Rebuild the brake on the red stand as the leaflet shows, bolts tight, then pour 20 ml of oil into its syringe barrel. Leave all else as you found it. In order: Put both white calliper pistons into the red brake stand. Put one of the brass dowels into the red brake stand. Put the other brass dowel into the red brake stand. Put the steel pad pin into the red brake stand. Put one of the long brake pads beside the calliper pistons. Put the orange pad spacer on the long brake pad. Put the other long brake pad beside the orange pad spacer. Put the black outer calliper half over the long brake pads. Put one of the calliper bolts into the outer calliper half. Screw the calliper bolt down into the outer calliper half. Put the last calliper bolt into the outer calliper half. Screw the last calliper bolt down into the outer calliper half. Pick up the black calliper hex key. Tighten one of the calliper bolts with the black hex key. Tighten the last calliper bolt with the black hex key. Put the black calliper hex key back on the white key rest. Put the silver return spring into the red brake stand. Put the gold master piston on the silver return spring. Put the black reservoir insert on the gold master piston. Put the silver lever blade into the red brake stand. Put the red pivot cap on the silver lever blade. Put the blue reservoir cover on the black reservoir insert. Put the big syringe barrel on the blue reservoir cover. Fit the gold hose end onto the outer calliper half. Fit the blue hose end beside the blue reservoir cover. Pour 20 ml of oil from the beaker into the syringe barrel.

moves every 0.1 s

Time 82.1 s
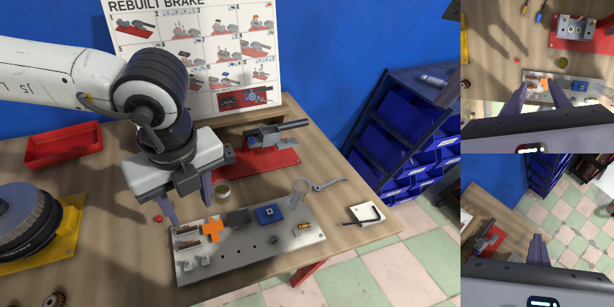C548 R588553322518597518570500429000e625508256 L481599295499600504589499546056e408520291 E500548

L495524472499520501500
L498520485499509501500
L499511494
L500503499
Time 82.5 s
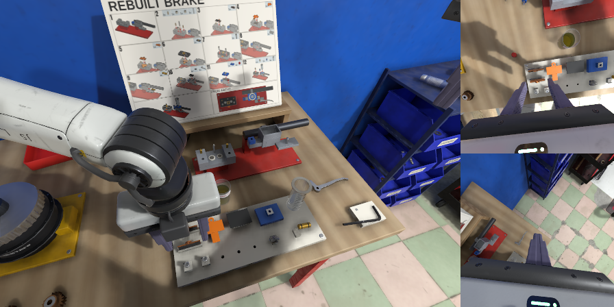C549 R588553322518597518570500429000e625508256 L480607286499600504596500528056e408525292 E500548

hold
L500500500
L500501500
L500507500
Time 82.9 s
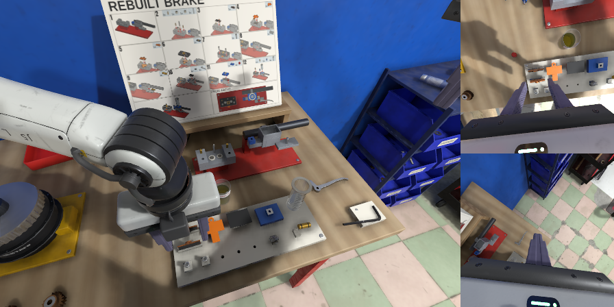C549 R588553322519597518570500429000e625508256 L480607287499600504596500528056e408525292 E500548

L500512500
L500514500
L500513500
L500511500
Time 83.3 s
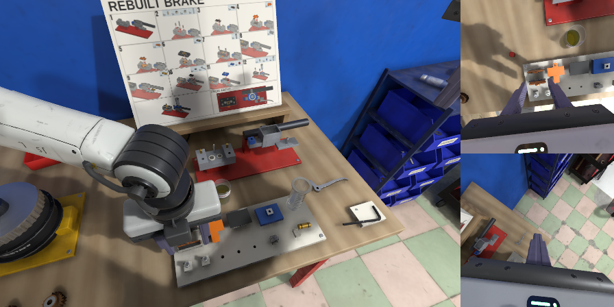C549 R588553322519597518570500429000e625508256 L480613287498600504596500528056e408528293 E500548

L500508500
L500505501
Le499498500
L500500500
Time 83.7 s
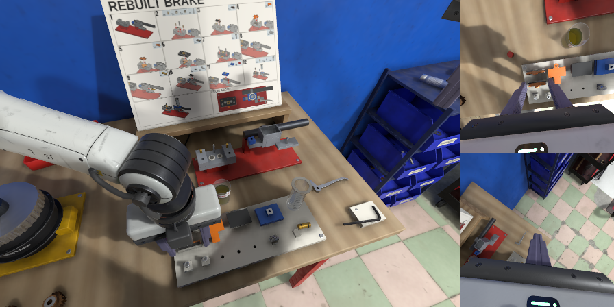C549 R588553322519597518570500429000e625508256 L480615287499600504596500528056e409529293 E500548

hold
R500500500500500500540 L500500499500500500460
R500500500500500500540 L500500500500500499460
R500500500500500500540 L500500500500500499460
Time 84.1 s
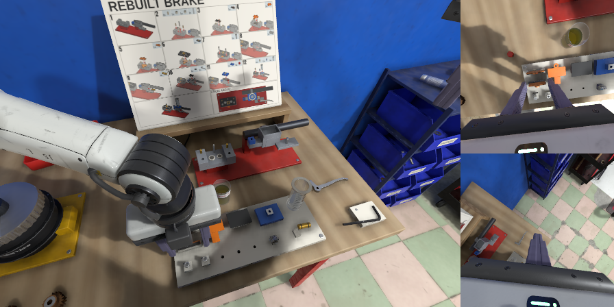C549 R588553322518597518570500429000e625508256 L480615287499600504596500528056e408529293 E500548

R500500500500500500540 L500500500500500500500
R500500500500500500540 L500500500500500500460
R500500500500500500520 L500500500500500500490
L500500500500500500490
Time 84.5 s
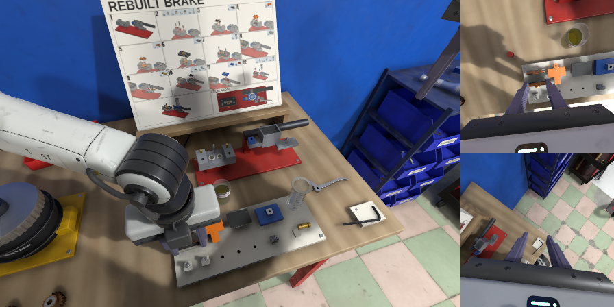C549 R588553322519597518570500429050e625508256 L480615287499600504596500528044e408529293 E500548

L500500500500500500490
R497501500 L500498500
R487504498500500501500 L500491500
R474507495500498502500 L500483501500498499500
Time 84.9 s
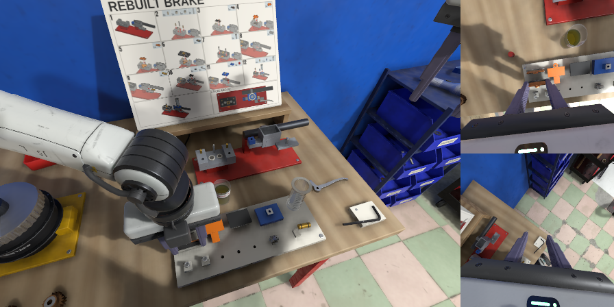C549 R585554321518597518570501429050e624508257 L480612287500600504596499528044e408528293 E500548

R459511492499495506500 L501479505498493495500
R448514491499492511500 L503479510496487490500
R442517491499489515500e498503506 L504481515493480485500
R441517490500488517500 L506483517490475481500
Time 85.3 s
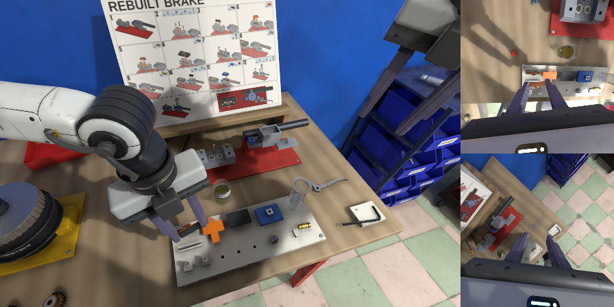C549 R562561318499598518578512439050e622509261 L481604292517599498585487551044e398527287 E500548

R441517490501487518500 L506486518488473480500
R441517490502487518500 L506487519486473480500
R442518491502487519500e501513506 L506487520484474481500
R442519491503487519500e500514507 L507488520482475482500
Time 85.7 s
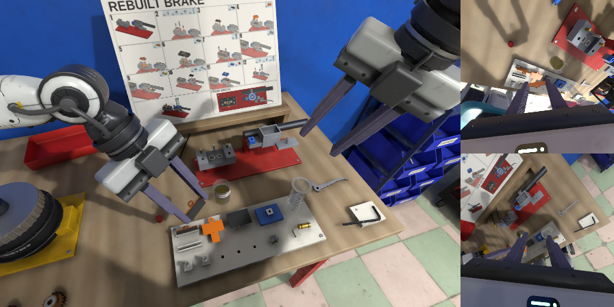C548 R536569314470594518582535455050e622513264 L484598300547588489552482583044e385534277 E500548

R442519492505487519500e499516509 L507489520480477483500
R442519493506487519500 L506489520480480484500
R442520493506488518500 L506490520485485488500
R443521493506489517500 L505492517490491493500
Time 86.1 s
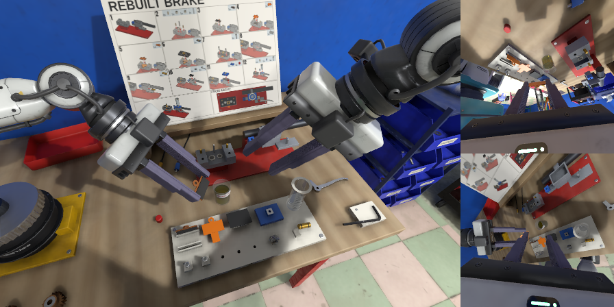C548 R514576311446582517577556471050e620521270 L487594308566573484527497596044e382540274 E500548

R446522495506492515500 L504495509495496497500
R452522497505494511500e480514524 Le501497502
R464518498503496506500e479508521 L500500500
R478513501502499503500e485505514
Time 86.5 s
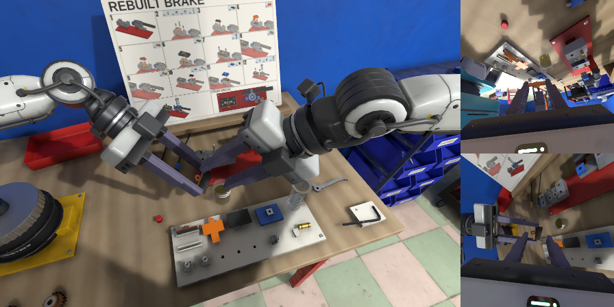C549 R493586309432572516569570483050e612527280 L487592310569571483524500597044e383540275 E500548

R490507501
R498502501
hold
hold
hold
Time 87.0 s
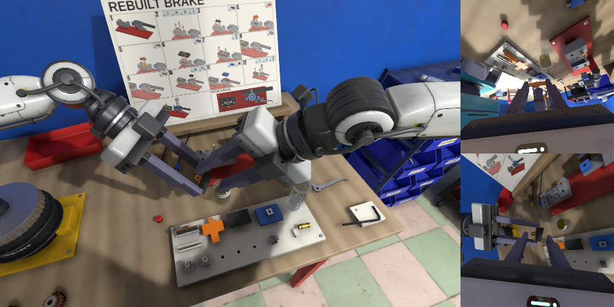C549 R491587309431571517569571483050e610528282 L487592310569571483524500597044e382540275 E500548

R499501500
R495504501500499500500
R492507502
R491509503
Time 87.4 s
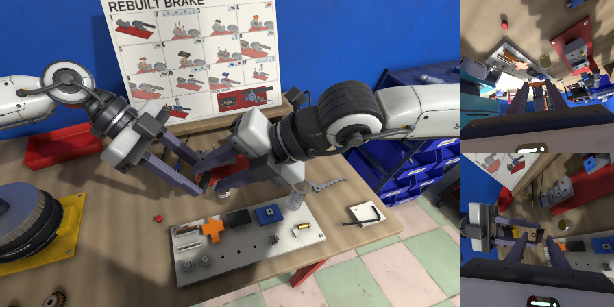C549 R489589310431571516569571484050e608529283 L487593310569571483524500597044e382540275 E500548

R491509502
R493508502
R494506501
R497503501
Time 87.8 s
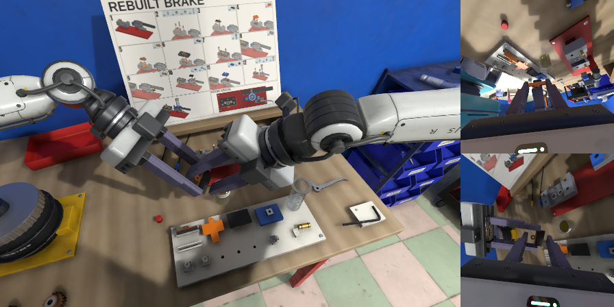C549 R486592310431571516569571484050e605530286 L487592310569571483524500597044e382540275 E500548

R499501500
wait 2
R500500500500500500460
R500500500500500500460
R500500500500500500460
hold
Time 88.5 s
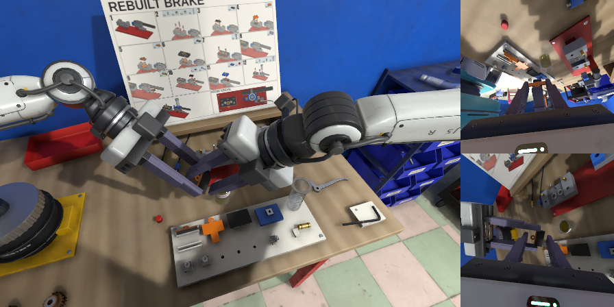C549 R486593310431571516569571484041e605531286 L487592310569571483524500597044e382540275 E500548

hold
R500500500500500500465
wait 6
L500500500500500500515
hold
hold
hold
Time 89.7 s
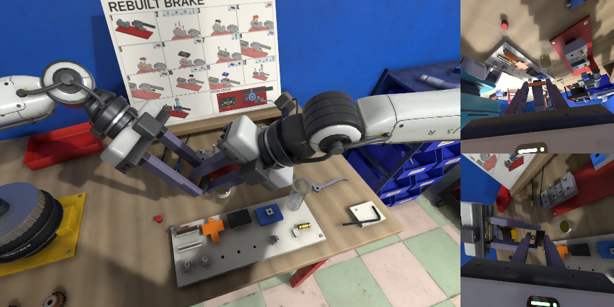C549 R486593310431571516569571484034e605531286 L487592310569571483524500597057e382540275 E500548

hold
hold
L498498500
L494494501
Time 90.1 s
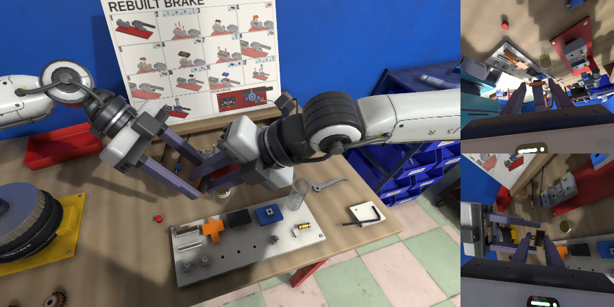C549 R486593310431571516569571484034e605531286 L487592310569571483524500597059e382540274 E500548

R502497500 L490490502
R506493499 L488487503
R510491502498502499500 L484484504501500501500
R512491509495504496500 L478482505502501502500
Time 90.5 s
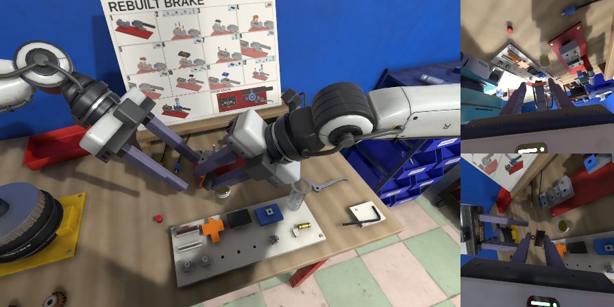C549 R488590311432571517569570482034e607529284 L482587311568571484524500597059e380538272 E500548

R510493518489510492500 L469478507506503507500
R506498525483517487500 L459475509511507515500
R503502529480522484500e459476519 L452473510515509520500
R502505531480526482500 L449473511516511523500e500471495
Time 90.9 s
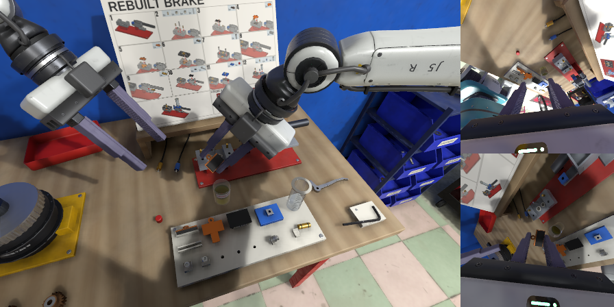C549 R491589322452587511571545446034e597522289 L462574316549587492535489593059e378530268 E500548

R501507531483528481500 L448474510516512525500
R500509531485529480500 L448475510515513526500
R500511531488530479500 L448476510513514527500
R499513530491529479500 L447476511512514528500
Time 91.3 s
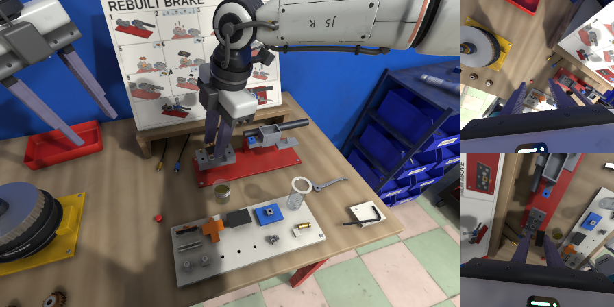C549 R491593335485599503547510412034e570516296 L439563320512599507558487581059e379520267 E500548

R499515525494524483500 L448477511510513526500
R499518518497516489500 L449478510508511524500e501484494
R500515512500509494500 L456481509506508518500e498484489
R501507506 L467485506503505510500e497489489
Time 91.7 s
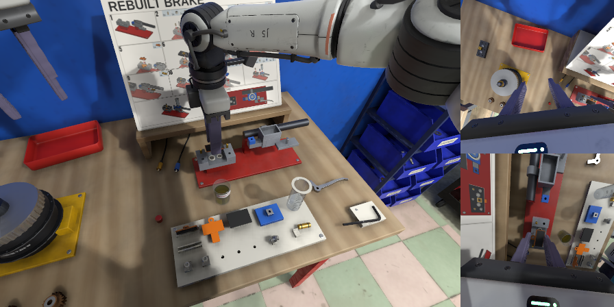C549 R491599342500600499528499404034e551521297 L421555324486597517570498571059e378514264 E500548

L479491503501502505500
hold
R500500500 L499500501
hold
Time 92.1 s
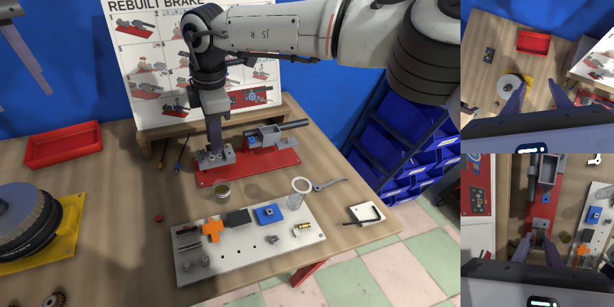C549 R491599342500600500528500404034e551521297 L415553325482597519572500570059e378513262 E500548

hold
R500502500
R500504500500500499500
R500506500
R500507500
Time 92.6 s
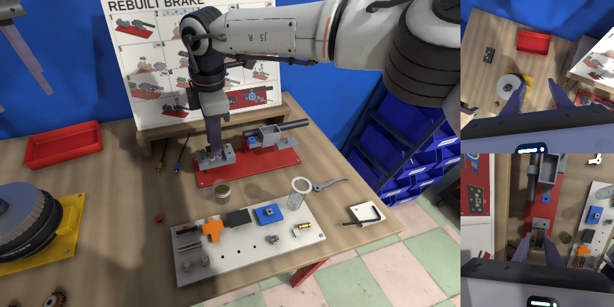C549 R491601342501600500528500404034e550521298 L415553325482597519572500570059e378513262 E500548

R500505500
hold
hold
R500503500501500495500
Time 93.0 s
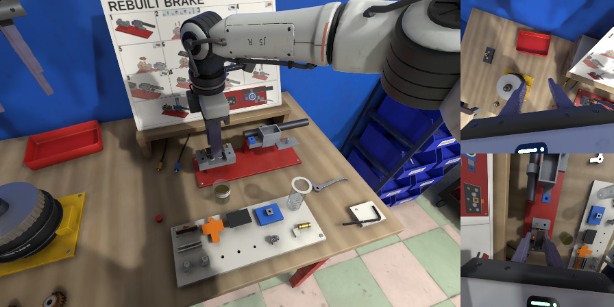C549 R491602342501600500528500404034e550522298 L415553325482597519572500570059e378513262 E500548

R501507500502500491500
R500507499502500493500
R500505500
R500503500
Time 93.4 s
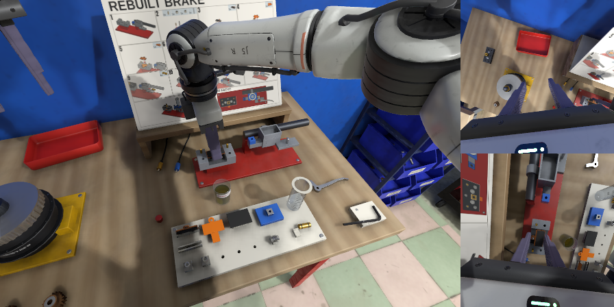C549 R491604342510599502528499404034e545523297 L415553325482597519572500570059e378513262 E500548

R499502500
R498502500499499503500
R499503500499500505500
R499506499498500506500
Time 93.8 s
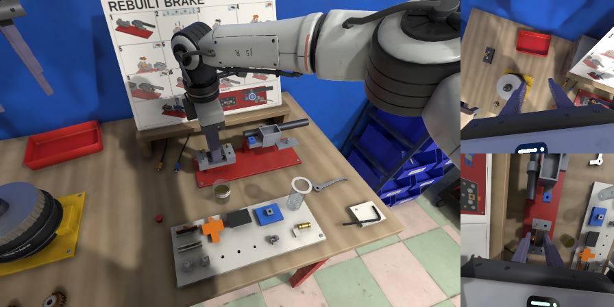C548 R491606342506600502528500404034e547524297 L415553325482597519572500570059e378513262 E500548

R500507499498500505500
R500506500
R500504500
hold
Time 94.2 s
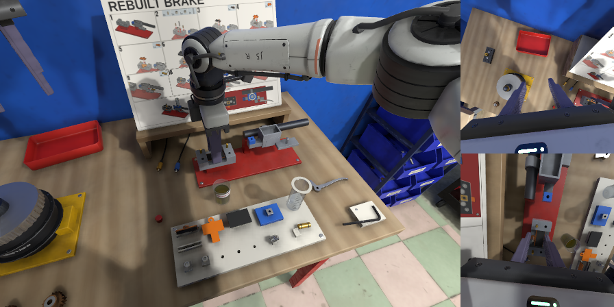C548 R491608342501600500528499404034e549525298 L415553325482597519572500570059e378513262 E500548

hold
R500500500500500500500
hold
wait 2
R500500500500500500532
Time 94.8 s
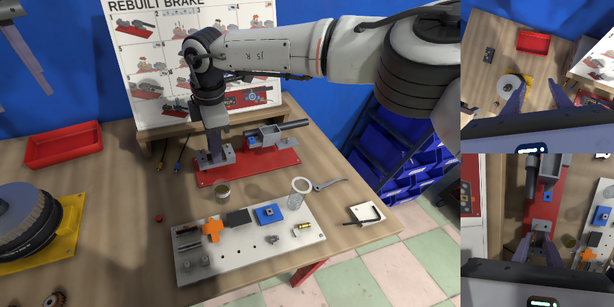C548 R491608342501600500528500404034e550525298 L415553325482597519572500570059e378513262 E500548

hold
hold
hold
hold
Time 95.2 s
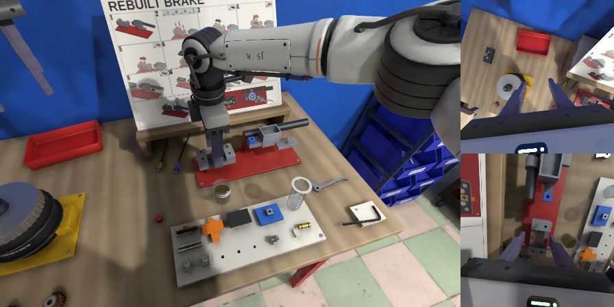C549 R491608342501600500528500404066e550525298 L415553325482597519572500570059e378513262 E500548

hold
hold
R500496500
R500490500
R500484500
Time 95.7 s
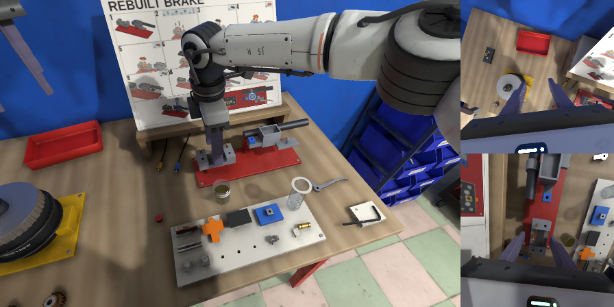C549 R491605342501600500528500404066e550524298 L415553325482597519572500570059e378513262 E500548

R500481500
R500476497
R500471493
R501472482
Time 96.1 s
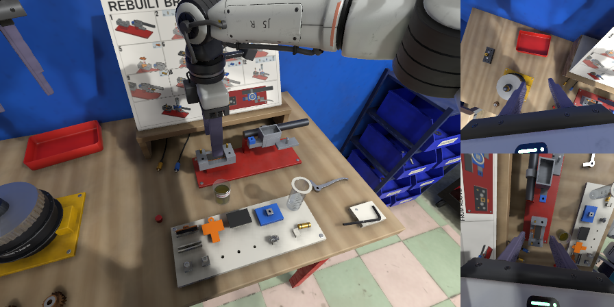C549 R491594340501600501528500404066e551518297 L415553325482597519572500570059e378513262 E500548

R501478469
R501489455
R501502445
R501513442499500501500e516487496
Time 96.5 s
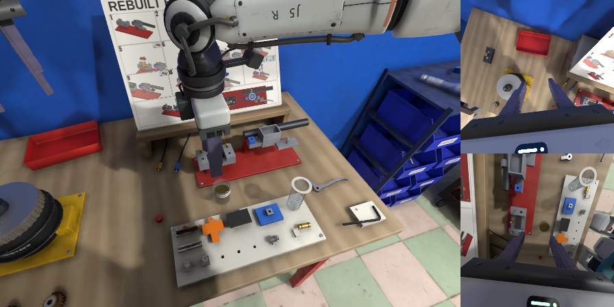C548 R491590322501600501528501404066e560510295 L415553325482597519572500570059e378513262 E500548

R501522443
R501529448 L500500500
R501533455
R500530469
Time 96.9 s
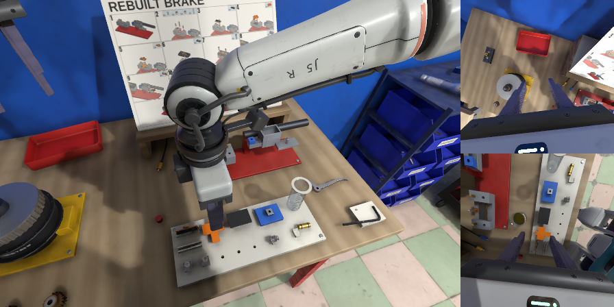C549 R492604298500600501528501404066e562509295 L415553325482597518572500570059e378513262 E500548

R500524483
R500514493
R500506498
hold
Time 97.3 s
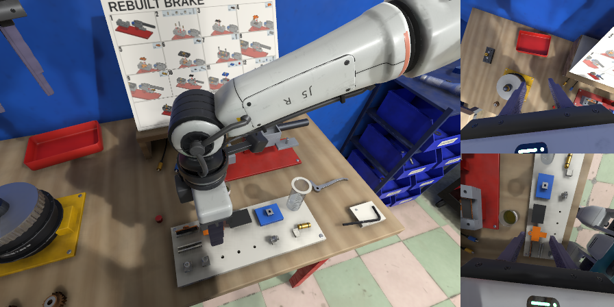C549 R492609295500600500528500404066e561511295 L415553325482597519572500570059e378513262 E500548

hold
R500505500
R500511500
R500514500
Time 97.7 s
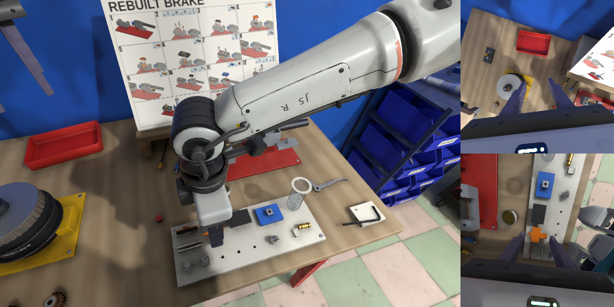C549 R492612295500600500528500404066e560513296 L415553325482597519572500570059e378513262 E500548

R500513501
R500511500
R499509500
hold
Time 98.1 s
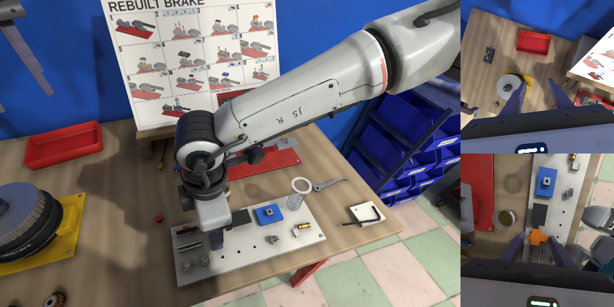C548 R491617295500600500528500404066e559515297 L415553325482597519572500570059e378513262 E500548

R500501500
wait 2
R500500500500501500460
R500500500500501500460
R500500500500500500460
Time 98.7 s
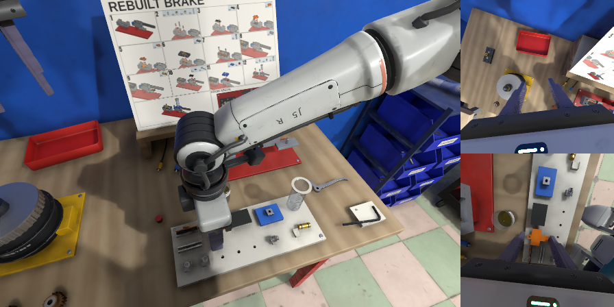C549 R491617295500600500527500404066e559515297 L415553325482597519572500570059e378513262 E500548

hold
R500500500500500500460
R500500500500500500490
R500499500500500500490
R500495500500500500490
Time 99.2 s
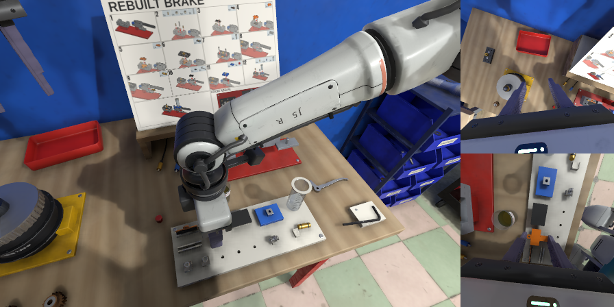C549 R491616295500600500528500404055e559515297 L415553325482597519572500570059e378513262 E500548

R500489500e501491497
R500481502
R500472507
R500465518
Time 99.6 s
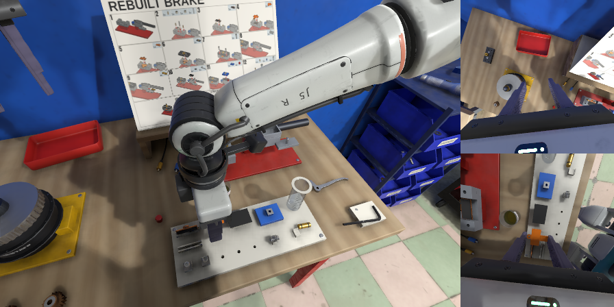C548 R492608297500600500528500404055e561511295 L415553325482597519572500570059e378513262 E500548

R500462530
R500467541
R500476550
R500486554
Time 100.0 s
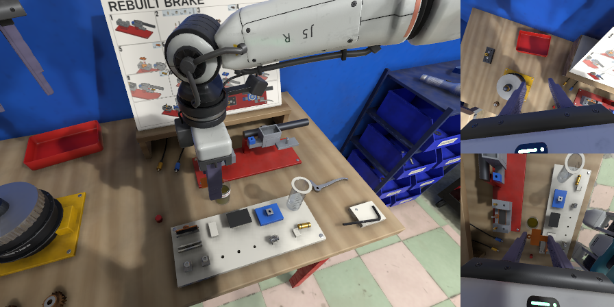C548 R492595311500600500528500404055e562509295 L415553325482597519572500570059e378513262 E500548

R500494555
R500504551
R500512544
R499516530
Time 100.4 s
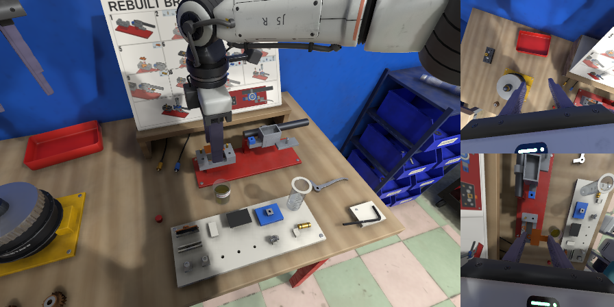C549 R492594333500600499528499404055e555517297 L415553325482597519572500570059e378513262 E500548

R499516516
R500511506
hold
hold
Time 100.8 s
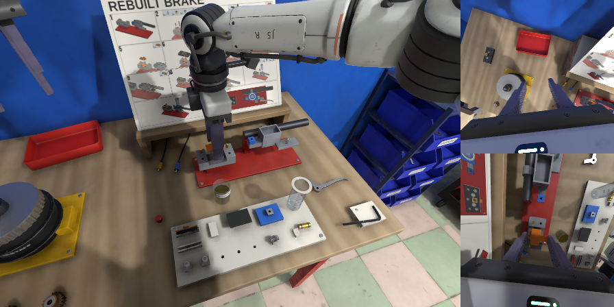C549 R492599340500600500528500404055e553520298 L415553325482597519572500570059e378513262 E500548

R499500500
hold
R499502500
R500504499500499499500
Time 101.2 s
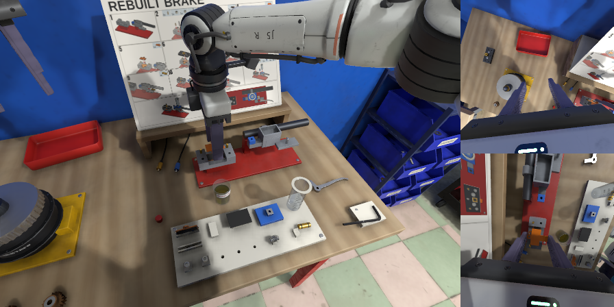C549 R492599340500600500528500404055e553520298 L415553325482597519572500570059e378513262 E500548

R500506499
R500507500
R500505500
R500502500
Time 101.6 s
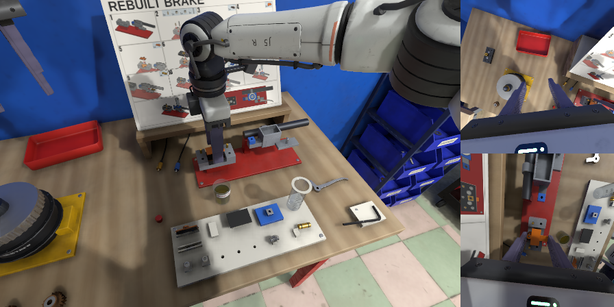C549 R492602339501600500528500404055e552522298 L415553325482597519572500570059e378513262 E500548

hold
hold
R501504500501501495500
R502508500503501492500e481498498
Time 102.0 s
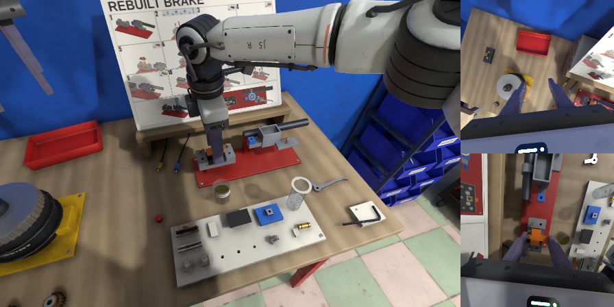C549 R492603339505600501528499404055e551522298 L415553325482597519572500570059e378513262 E500548

R500507500503500494500
R500504500501500498500
R500503500
R498502500
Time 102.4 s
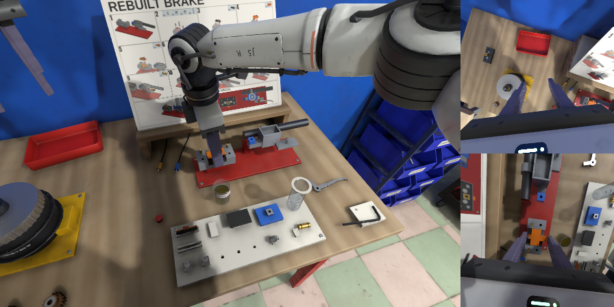C549 R492605339509600502527500404055e547522297 L415553325482597519572500570059e378513262 E500548

R498503500499500503500
R499504500499500505500
R500504500498500506500
R500502500498500504500
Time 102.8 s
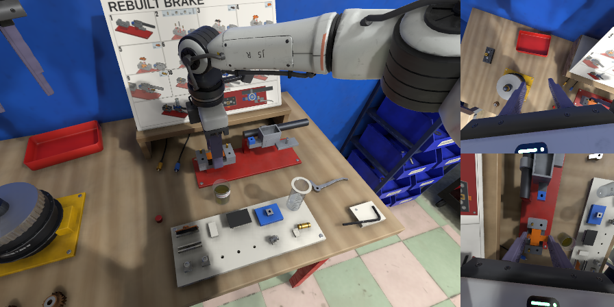C549 R491607339503600501528500404055e550523298 L415553325482597519572500570059e378513262 E500548

R501502500499500502500
R501503500500500501500
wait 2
R500502500500500500510 L500500500500500500496
R500502500500500500509
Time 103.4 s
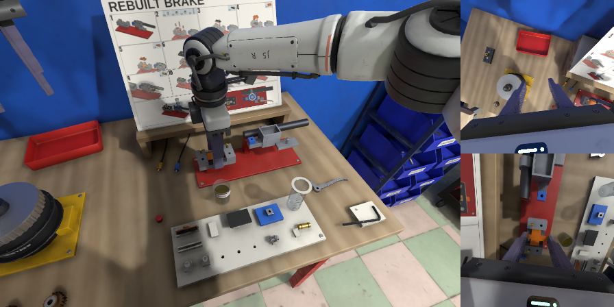C548 R492607340500600500527500404055e552524298 L415553325482597519572500570059e378513262 E500548

hold
hold
R500500500
hold
